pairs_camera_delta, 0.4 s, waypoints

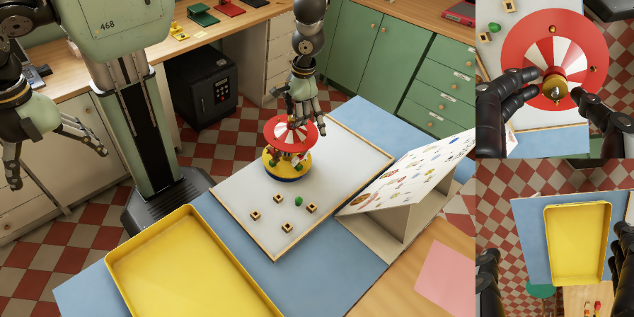R -331 6 550, 1 65 76, 78 -48 40, 126, tips 0 -75 145, 23 74 147, 0 74 147, -23 74 147. L 168 -124 874, 1 65 76, -42 -68 60, 36, tips 0 28 145, 23 -26 147, 0 -26 147, -23 -103 129. Base. Camera 811, -2 -65 -76

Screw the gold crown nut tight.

R: position x=+0 y=+0 z=+0 rotation rx=+0.1 ry=+0.0 rz=+0.0 thumb thumb_x=+0 thumb_y=+0 thumb_z=+0 index index_x=+0 index_y=+0 index_z=+0 middle middle_x=+0 middle_y=+0 middle_z=+0 ring ring_x=+0 ring_y=+0 ring_z=+0 | L: position x=+0 y=+0 z=+0 rotation rx=+0.0 ry=+0.1 rz=+0.1 grip=-17 thumb thumb_x=+0 thumb_y=-9 thumb_z=+0 index index_x=+0 index_y=+8 index_z=+0 middle middle_x=+0 middle_y=+9 middle_z=+0 ring ring_x=+0 ring_y=+0 ring_z=+0 | base forward=+0 left=+0 turn_left=+0.0
